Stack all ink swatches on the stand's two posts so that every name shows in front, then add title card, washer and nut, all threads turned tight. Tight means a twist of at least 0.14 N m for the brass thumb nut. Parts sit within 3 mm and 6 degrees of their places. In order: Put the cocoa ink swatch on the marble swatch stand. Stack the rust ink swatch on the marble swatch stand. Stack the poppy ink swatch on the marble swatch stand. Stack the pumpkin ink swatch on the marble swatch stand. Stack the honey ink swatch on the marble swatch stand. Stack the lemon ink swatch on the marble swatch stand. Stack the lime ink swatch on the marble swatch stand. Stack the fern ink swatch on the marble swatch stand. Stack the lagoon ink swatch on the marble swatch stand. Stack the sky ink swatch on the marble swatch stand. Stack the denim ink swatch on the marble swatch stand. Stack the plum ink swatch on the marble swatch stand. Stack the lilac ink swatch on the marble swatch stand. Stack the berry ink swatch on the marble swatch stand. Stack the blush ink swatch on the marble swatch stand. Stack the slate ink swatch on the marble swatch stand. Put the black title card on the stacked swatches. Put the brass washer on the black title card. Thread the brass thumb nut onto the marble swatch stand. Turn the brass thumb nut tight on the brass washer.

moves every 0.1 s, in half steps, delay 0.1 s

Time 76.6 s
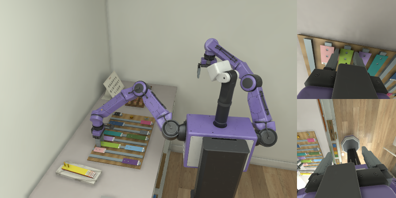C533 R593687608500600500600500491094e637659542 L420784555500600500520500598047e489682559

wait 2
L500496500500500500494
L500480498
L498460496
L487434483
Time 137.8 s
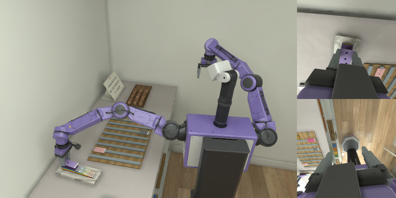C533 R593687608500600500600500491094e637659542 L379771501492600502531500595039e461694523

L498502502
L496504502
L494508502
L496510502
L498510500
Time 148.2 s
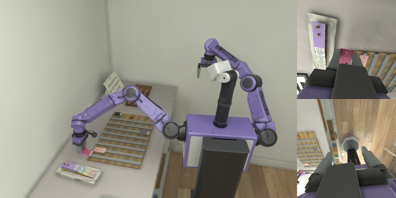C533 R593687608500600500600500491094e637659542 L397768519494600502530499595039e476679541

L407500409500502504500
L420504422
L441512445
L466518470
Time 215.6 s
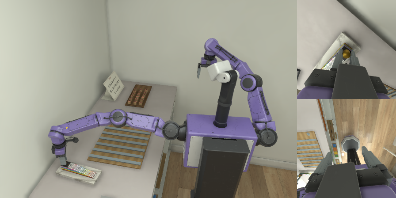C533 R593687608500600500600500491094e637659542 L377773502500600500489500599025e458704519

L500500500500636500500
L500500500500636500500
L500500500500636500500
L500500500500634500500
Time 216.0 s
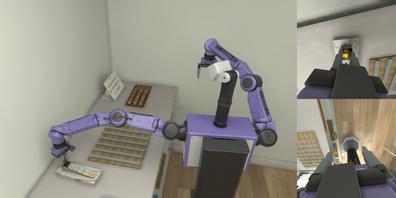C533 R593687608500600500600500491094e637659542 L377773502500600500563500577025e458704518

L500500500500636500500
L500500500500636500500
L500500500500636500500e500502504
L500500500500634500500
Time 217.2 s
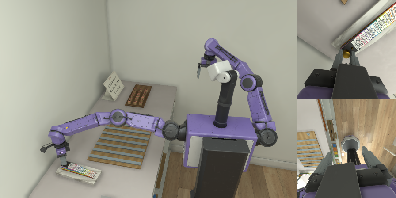C533 R593687608500600500600500491094e637659542 L377773502500600500536500407025e458703518

hold
L500500500500456500510
L500500500500412500507
L502500500500376500500
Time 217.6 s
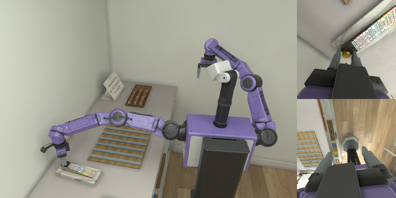C533 R593687608500600500600500491094e637659542 L377773502500600500546500411035e458703518

L502500500500366500500
L502500500500364500500
L500500500500364500500
L500500498500364500500
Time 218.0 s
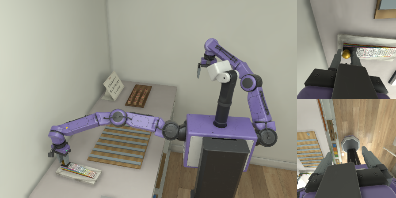C533 R593687608500600500600500491094e637659542 L377773502500600500595500469032e458704519

L500498498500364500500
L500498500500364500500
L502498500500364500500
L502500500500364500500
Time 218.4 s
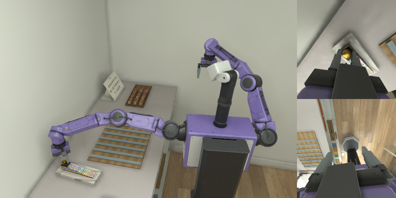C533 R593687608500600500600500491094e637659542 L377773502500600500593500537032e458704518

L502500500500364500500
L500500500500364500500
L500500500500364500500
L500500500500364500500
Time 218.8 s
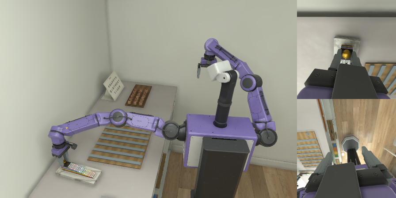C533 R593687608500600500600500491094e637659542 L377773502500600500528500596032e458704519

L500498500500364500500
L500498500500364500500
L500498500500364500500
L502500500500364500500
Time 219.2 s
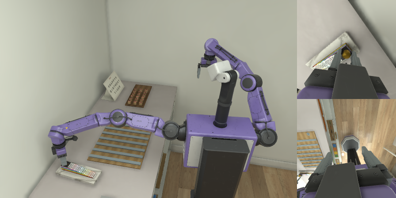C533 R593687608500600500600500491094e637659542 L377773502500600500451500587032e458704519

L502500500500364500500
L500500500500364500500
L500498500500364500500
L500500500500364500500
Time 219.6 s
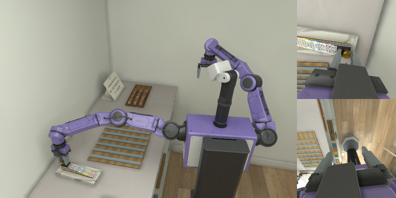C533 R593687608500600500600500491094e637659542 L377773502500600500403500525032e458704519

L500500500500372500500e502504508
Re500500500 L500500500500408502500
hold
hold
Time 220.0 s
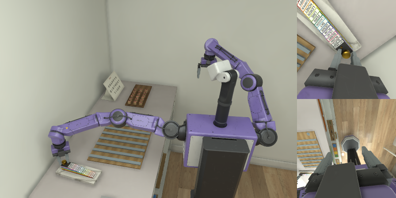C533 R593687608500600500600500491094e637659542 L377773502500600500409500460032e458705520

L500498500500498500500
hold
hold
L502500500500544500489
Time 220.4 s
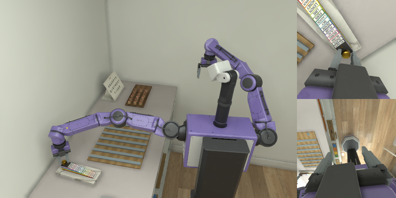C533 R593687608500600500600500491094e637659542 L377773502500600500410500457032e458705520

L502500500500590500500
L500500500500624500500
L500500500500630500500
L500500500500606500495
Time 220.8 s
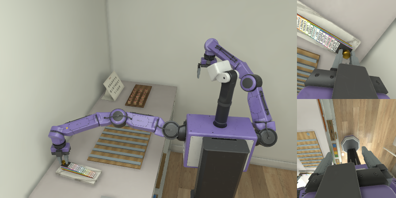C533 R593687608500600500600500491094e637659542 L377773502500600500400500505025e458705520

L502500500500578500500
L502498500500556500500
L502498500500548500500
L502498500500546500500
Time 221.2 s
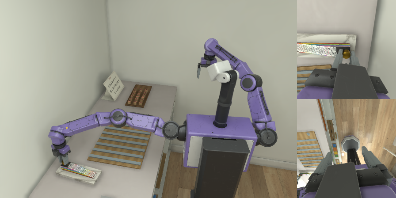C533 R593687608500600500600500491094e637659542 L377773502500600500413500550025e458705520

L502500500500550500500
L502500500500574500500
L502500500500602500500
L502500500500626500500
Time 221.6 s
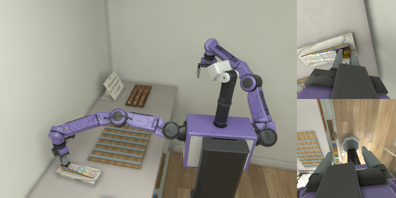C533 R593687608500600500600500491094e637659542 L377773502500600500430500572025e458705520

L502500500500634500500
L502500500500636500500
L502500500500636500500
L502500500500636500500
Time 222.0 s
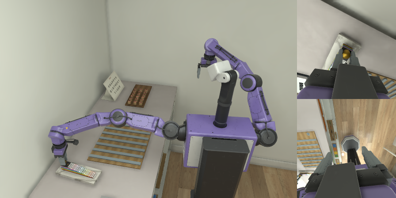C533 R593687608500600500600500491094e637659542 L377773502500600500508500600025e458704519

L502500500500636500500
L502500500500636500500
L502500500500638500500
L502500500500638500500
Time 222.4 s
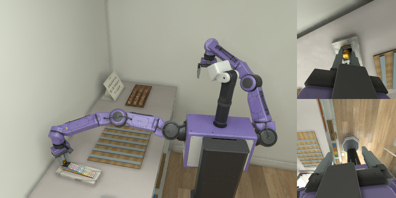C533 R593687608500600500600500491094e637659542 L377773502500600500570500571025e458704519

L502500500500636500500
L502500498500636500500
L502500498500632500500
L502500500500608500500
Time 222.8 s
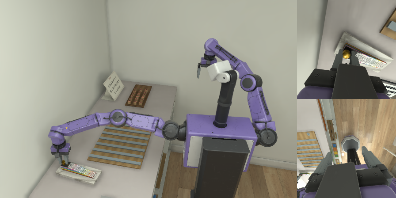C533 R593687608500600500600500491094e637659542 L377773502500600500599500488025e458704518

L502498500500578500500
L500498500500556500500
L500498500500548500500
L500498500500546500500
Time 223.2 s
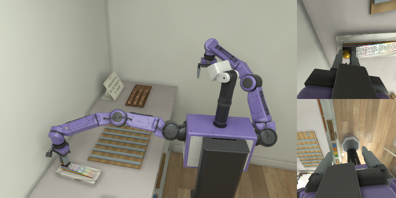C533 R593687607500600500600500491094e637659542 L377773502500600500585500447025e458704518

L500500500500550500500
L500500500500574500500
L500500500500596502500
L500500500500580502500
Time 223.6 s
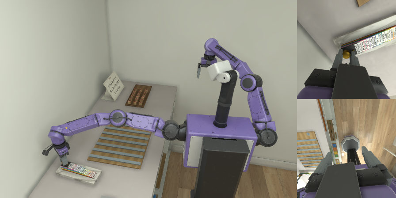C533 R593687608500600500600500491094e637659542 L377773502500600500564500423025e458704518

L500500500500546500500
hold
hold
hold
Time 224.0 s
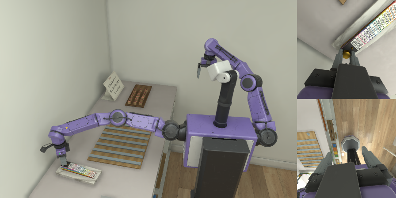C533 R593687607500600500600500491094e637659542 L377773502500600500533500406025e458703518

L500500500500456500510
L500500500500412500507
L500500500500376500500e502504506
L502498498500366500500
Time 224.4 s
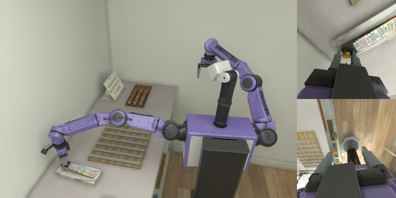C533 R593687608500600500600500491094e637659542 L377773502500600500559500420032e458704518

L502498498500364500500
L502498500500366500500
L500500500500366500500
L500500500500366500500
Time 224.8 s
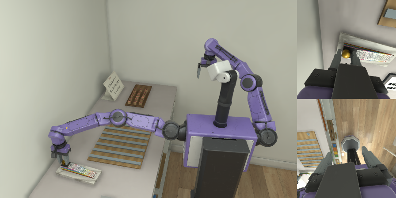C533 R593687608500600500600500491094e637659542 L377773502500600500599500486032e458704519

L500500500500364500500
L500500500500364500500
L502498500500364500500
L502498500500364500500
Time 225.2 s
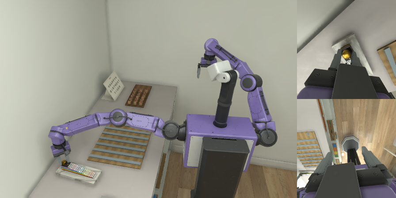C533 R593687608500600500600500491094e637659542 L377773502500600500579500561032e458704519

L502498500500366500500
L500500500500366498500
L500500500500366500500
L500500500500364500500
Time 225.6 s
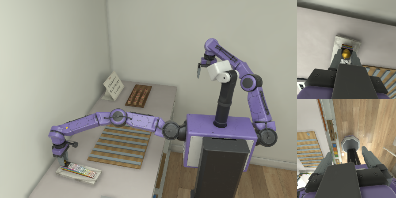C533 R593687608500600500600500491094e637659542 L377773502500600500512500599032e458704519

L500500500500364500500
L500500500500364500500
L500500500500366500500
L500498500500366500500
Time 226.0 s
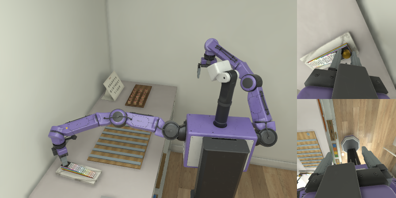C533 R593687608500600500600500491094e637659542 L377773502500600500446500584032e458704519

L500498500500366500500
L502500500500364500500
L502500500500364500500
L500500500500372502500
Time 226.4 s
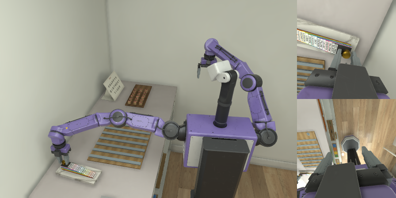C533 R593687608500600500600500491094e637659542 L377773502500600500401500510032e458704519

L500498500500410502500
L500498500500452500500
hold
hold
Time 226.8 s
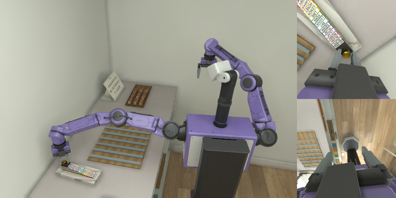C533 R593687608500600500600500491094e637659542 L377773502500600500407500462032e458704520

hold
L500500500500544500489
L500500500500588500500e502504504
L500500500500624500500
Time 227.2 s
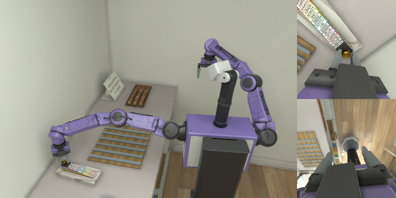C533 R593687608500600500600500491094e637659542 L377773502500600500406500465031e458704519

L500500500500634500500
L500500500500636500500
L500500500500636500495
L500500500500634500500
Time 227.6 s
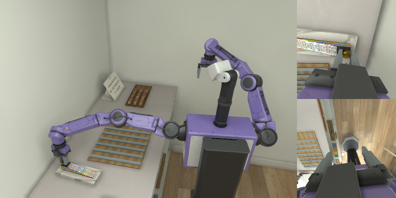C533 R593687608500600500600500491094e637659542 L377773502500600500412500547025e458705519

L500500500500634500500
L500500500502636500500
L500500500502636500500
L500500500500636500500
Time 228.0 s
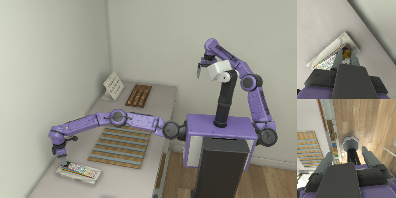C533 R593687608500600500600500491094e637659542 L377773502500600500472500596025e458705519

L500500500500636500500
L500500500500636500500
L500500500500636500500
L500500500500634500500
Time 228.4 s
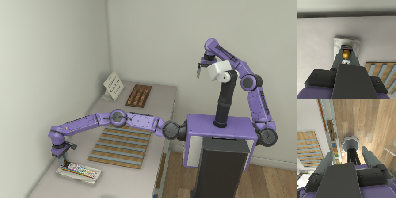C533 R593687608500600500600500491094e637659542 L377773502500600500549500587025e458704519

L500500500500634500500
L500500500500636500500
L502500500500636500500
L502500500500636500500
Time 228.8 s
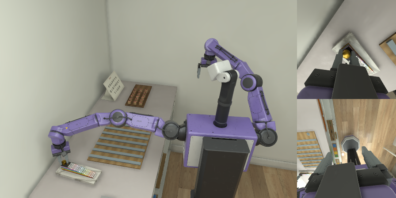C533 R593687608500600500600500491094e637659542 L377773502500600500597500526025e458704518

L502500500500634500500e498502504
L502500500500636500500
L502500500500630500500
L502500500500606500500
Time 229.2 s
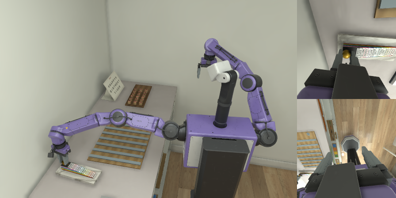C533 R593687607500600500600500491094e637659542 L377773502500600500591500458025e458704519

L502500500500578500500
L502500500500556500500
L502500500500548500500
L502500500500544498500
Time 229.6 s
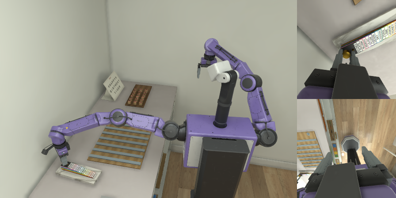C533 R593687607500600500600500491094e637659542 L377773502500600500557500418025e458703519

L502500500500542498500
L502500500500530500500
L502500500500516500500
hold
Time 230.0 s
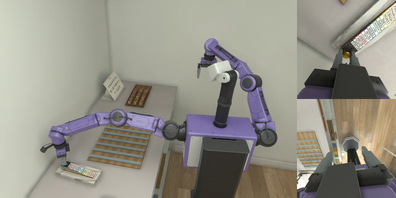C533 R593687607500600500600500491094e637659542 L377773502500600500534500406025e458704519

hold
hold
L502500500500456500510
L502500500500412500507
L500498500500378500500
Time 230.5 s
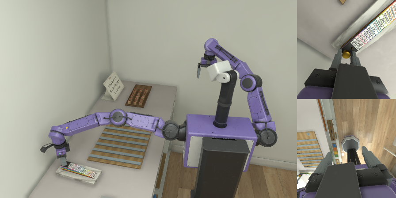C533 R593687608500600500600500491094e637659542 L377773502500600500537500407035e458703519

L500498500500368500500
L500500500500366500500
L500500500500366500500
L500500500500366500500
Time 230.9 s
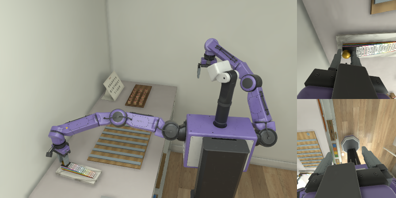C533 R593687608500600500600500491094e637659542 L377773502500600500585500448032e458704519

L500498500500366500500
L500498500500366500500
L500498500500366500500
L502500500500368500500
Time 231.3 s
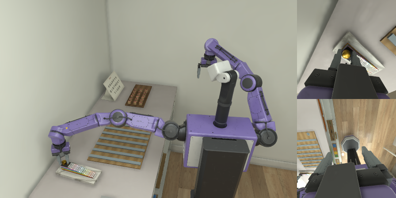C533 R593687608500600500600500491094e637659542 L377773502500600500594500533032e458704519

L502500500500368500500
L502500500500366500500
L500498500500366500500
L500498500500366500500
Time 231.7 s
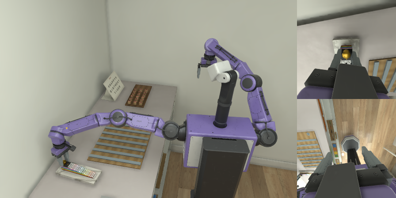C533 R593687608500600500600500491094e637659542 L377773502500600500544500590032e458704519

L500500500500366500500
L500500500500366500500
L500500500500366500500
L500498500500368500500
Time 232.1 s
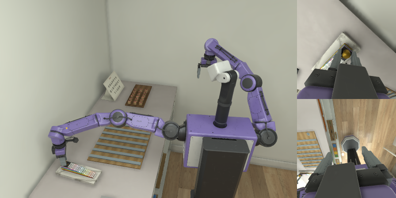C533 R593687608500600500600500491094e637659542 L377773502500600500467500594032e458705519

L500498500500368500500
L502500500500366500500
L502500500500366500500
L500500500500366500500
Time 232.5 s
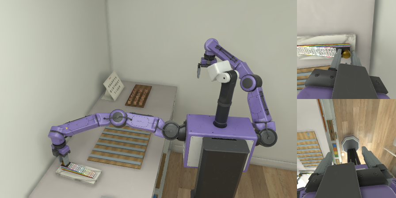C533 R593687608500600500600500491094e637659542 L377773502500600500410500544032e458705519

L500498500500374502500
L500500498500410500500
L500500500500452500500
hold
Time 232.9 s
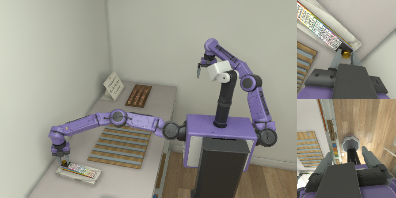C533 R593687608500600500600500491094e637659542 L377773502500600500404500473032e458704519

L500498500
hold
L502498500500508500485
L502500500500544500500
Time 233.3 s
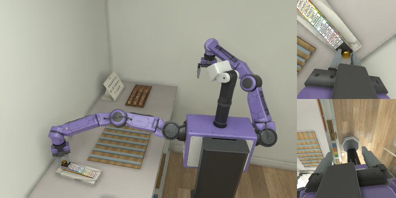C533 R593687608500600500600500491094e637659542 L377773502500600500406500466032e458705519

L500500500500584500500
L500500500500616500500e502504504
L500500500500628500500
L500500500500632500490
